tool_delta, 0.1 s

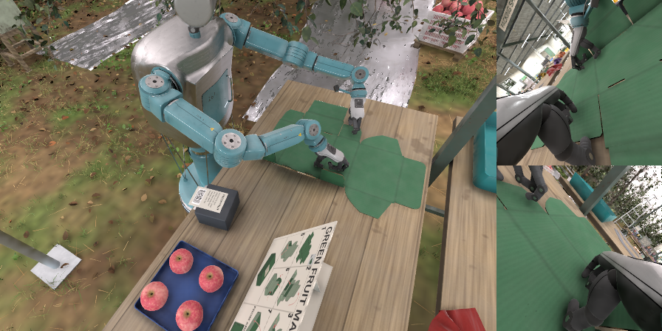R 262 811 616, -1 100 -5, 96 0 -29, 31, tips 15 16 107, 16 79 107, 6 44 74. L 396 806 822, 0 99 -17, 7 17 98, 34, tips 14 -12 108, 16 -78 108, 6 -44 74. Base. Camera 810, -5 78 63, 100 6 0

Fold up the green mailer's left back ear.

R500499514501500500504t504497500i499504502m500500499 L503490502501501500485t502496498i500500500m500500500 B500500500
